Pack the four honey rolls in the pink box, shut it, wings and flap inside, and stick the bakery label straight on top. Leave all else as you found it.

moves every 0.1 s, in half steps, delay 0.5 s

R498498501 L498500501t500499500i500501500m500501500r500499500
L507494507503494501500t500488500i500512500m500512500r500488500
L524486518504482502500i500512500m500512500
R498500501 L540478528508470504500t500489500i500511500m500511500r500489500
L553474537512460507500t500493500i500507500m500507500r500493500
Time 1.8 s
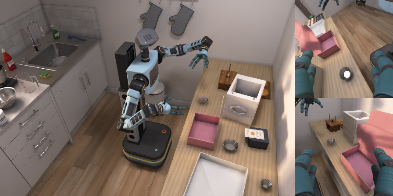C541 R528758523576537553559496419112t519434631i519566631m481566631r481434631e442794520 L584757632461551423431539561111t519566631i519434631m481434631r481566631e558770718

L560470540513456508500t500493500i500511501m500511501r500489501
L563470540513454508500t500496500i500504500m500504500r500496500
L563470537513452508500t500499500
L565470536513452508500t500489500i500515500m500515500r500485500
L564470535511450509500t500499500i500501500m500501500r500499500
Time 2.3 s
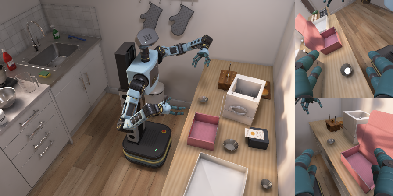C541 R528758523576537553559496419112t519434631i519566631m481566631r481434631e442794519 L589754635470553421423536553089t519552631i519447631m481447631r481553631e557768720

L563470533511450509500t500493500i500511500m500511500r500489500
L563472533509450511500t500505500i500493499m500493499r500507499
L561472531508452509500i500494499m500494499r500506499
L563472530507452510500
L562472529507452510500
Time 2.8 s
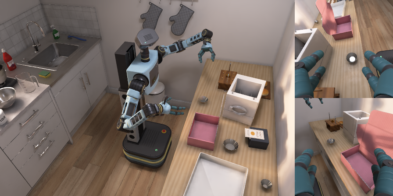C541 R528758523576537553559496419112t519434631i519566631m481566631r481434631e442794520 L603749643492559419408527529068t519543632i519459632m481459632r481542632e557762722

L562472529507450510500
L562472529507450510500
L562470529507450510500
L561470527507450510500
L563472526505450511500
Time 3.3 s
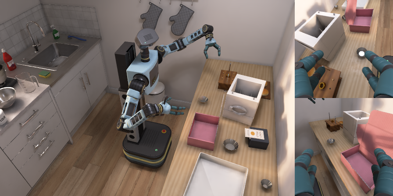C541 R528758523576538553559496419112t519434631i519566631m481566631r481434631e442794520 L616744649513564424402518498078t519547632i519453631m481453631r481547631e558757721

L563472526505450511500
L563472526505450511500
L563470526505452511500
L564470527503452512500
L564470527502450511500
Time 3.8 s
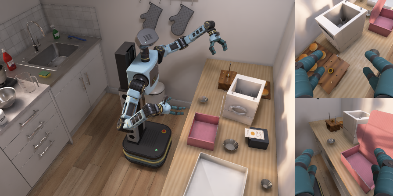C541 R528758523576538553559496419112t519434631i519566631m481566631r481434631e442794520 L631738655533569436408510463079t519548632i519452631m481452631r481548631e562753717

L564470527502450511500
L562468529502450511500
L559470528502454511500
L553474525501458509500
L539480520502468506500
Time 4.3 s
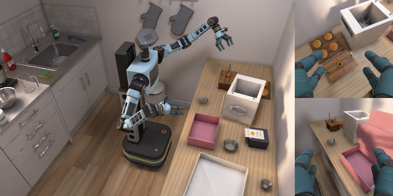C541 R528758523576538553559496419112t519434631i519566631m481566631r481434631e442794520 L643733660545574449422504438079t519548632i519452631m481452631r481548631e567746709

L522486512
hold
hold
hold
hold
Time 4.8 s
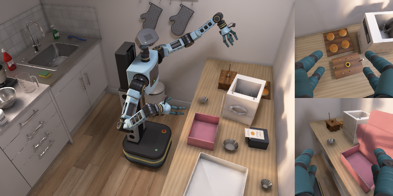C541 R528758523576538553559496419112t519434631i519566631m481566631r481434631e442794520 L655727666552578465445499416079t519548632i519452631m481452631r481548631e571736700

hold
hold
hold
L496498501
hold
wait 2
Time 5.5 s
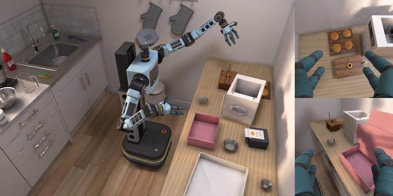C541 R528758523576538553559496419112t519434631i519566631m481566631r481434631e442794520 L656727667553578467447500415079t519548632i519452631m481452631r481548631e571735698

R498498501
R498488501e500488500 L498490501e498488504
R498472501e500472500 L498474501e498472504
R498452501e502454499 L498452501e498452501
R497436502e501440494 L497436502e499438496
R497430502e502436492 L497428502e500432493
R497434499e501438494 L497432502e500436493
R497438499e502440496 L498436501e499438496
R498442501e502442499 L498442501e502444499
R498452501e497448507 L498452501e501452504
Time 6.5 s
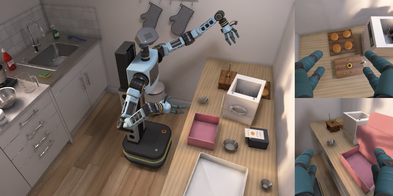C541 R528752523576538553559496419112t519434631i519566631m481566631r481434631e442788519 L656721667553578467447500415079t519548632i519452631m481452631r481548631e571729699

R498468501e497464507 Le500468507
hold
hold
R498498501
hold
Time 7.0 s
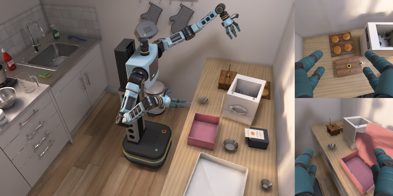C541 R528741523576538553559496419112t519434631i519566631m481566631r481434631e442776519 L656709667553578467447500415079t519548632i519452631m481452631r481548631e571717698

hold
hold
B500502495
B499506487
L498498501 B498512476
B498517465
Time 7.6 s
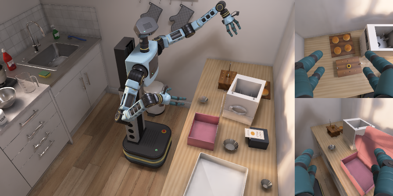C541 R528738523576537553559496419112t519434631i519566631m481566631r481434631e442774520 L656707667553578467447500415079t519548632i519452631m481452631r481548631e570715699

B498521455
B497525446
B497529438
B497533430
B497535424
B497537420
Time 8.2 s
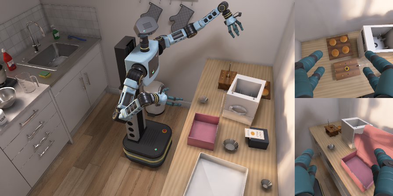C541 R520738524580537546551496414112t519434631i519566631m481566631r481434631e433774529 L660707655550578462439500421079t519548632i519452631m481452631r481548631e579714695

B497539417
B497540415
B497540415
B497539416
B497538419
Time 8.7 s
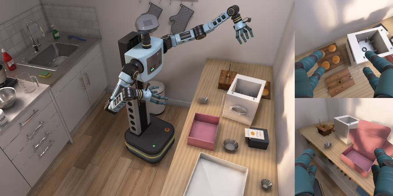C541 R498738531589537525528496404112t519434631i519566631m481566631r481434631e415774557 L666707623539578451421500438079t519548632i519452631m481452631r481548631e597714682

B497536423
B497534428
B497531434
B497527442
B497523451
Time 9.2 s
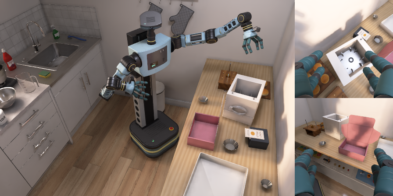C541 R477738544593537500501496400112t519434631i519566631m481566631r481434631e404774595 L664707587524578442408500462079t519548632i519452631m481452631r481548631e615714661

B498518460
B498513470
B499508481
hold
hold
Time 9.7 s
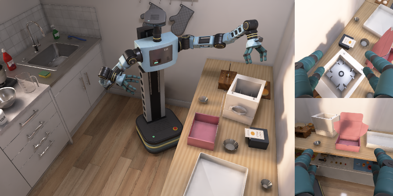C541 R462738561590538476476496403112t519434631i519566631m481566631r481434631e404774625 L654707556509578438401500486079t519548632i519452631m481452631r481548631e624714642

hold
L514514524500494500500 B500500499
L531532551502488499500
L552554578503480501500
L564566597503476501500
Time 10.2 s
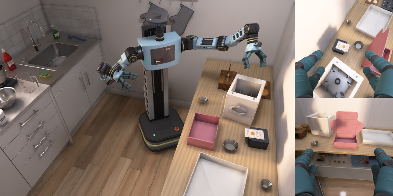C541 R459738566588538471470496405112t519434631i519566631m481566631r481434631e404774633 L650707549505578438400500492079t519548632i519452631m481452631r481548631e625714636

L570574605504474502500
L571578607506474501500
L569580608506474501500
L569582608506474501500
L569582608504474502500
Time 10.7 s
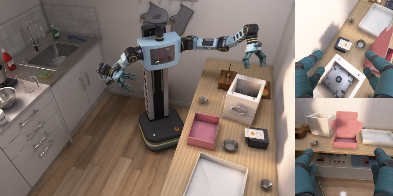C541 R459738566588537471470496405112t519434631i519566631m481566631r481434631e404774633 L656714558510578439401500484079t519548632i519452631m481452631r481548631e631722645

L568582606504474502500
L568582606504474502500
L565584606504474502500
L565584606504472502500
L563586607504472502500e474460594
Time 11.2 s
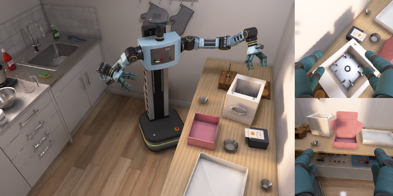C541 R459738566588537471470496405112t519434631i519566631m481566631r481434631e404774633 L670730579521580443406500466079t519548632i519452631m481452631r481548631e638729669

L563586607504472502500
L563588607504474502500
L562590605504474502500
L561590606504474502500
L560590604504472502500
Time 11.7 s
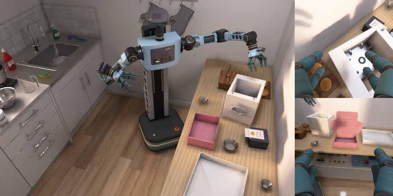C541 R459738566588537471470496405112t519434631i519566631m481566631r481434631e404774633 L684747599529581450414500449079t519548632i519452631m481452631r481548631e635722693

L560592604504472502500
L558594603502472503500
L558594603504474502500
L556596602504474502500
L555598598504474502500
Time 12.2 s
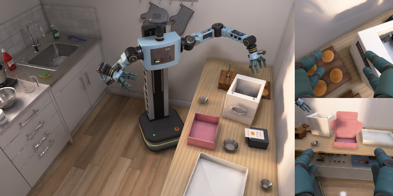C541 R459738566588538471470496405112t519434631i519566631m481566631r481434631e404774633 L695763618536583457423500436079t519548632i519452631m481452631r481548631e630718704

L555602593504474502500
L554602585504476502500
L547594565503482501500
L539580544503486501500
L524552522
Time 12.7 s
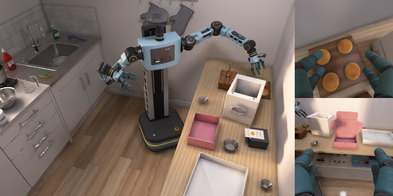C541 R459738566588538471470496405112t519434631i519566631m481566631r481434631e404774633 L708784640541585466437499422079t519548632i519452631m481452631r481548631e629718706

hold
hold
L500500500
hold
hold
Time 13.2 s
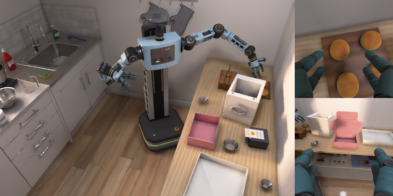C541 R459738566588538471470496405112t519434631i519566631m481566631r481434631e404774633 L718802652544586472447500415079t519548632i519452631m481452631r481548631e632723700

hold
L507516496
L518536491
L526554485
L531564482t500496500i500504500m500504500r500496500
L529558483t500498500i500506501m500506501r500494501
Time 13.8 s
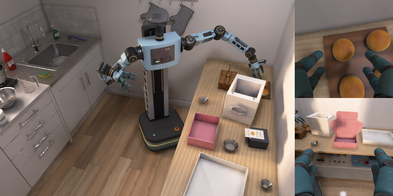C541 R459738566588538471470496405112t519434631i519566631m481566631r481434631e404774633 L718804652544586473448500415079t519548632i519452631m481452631r481548631e633724700

L523548485t500497500i500503500m500503500r500497500
L518538488t500498500i500505500m500505500r500495500
L515532490t500501500i500499500m500499500r500501500
L510522493t500497500i500506500m500506500r500494500
L506512498t500500499i500499500m500499500r500501500
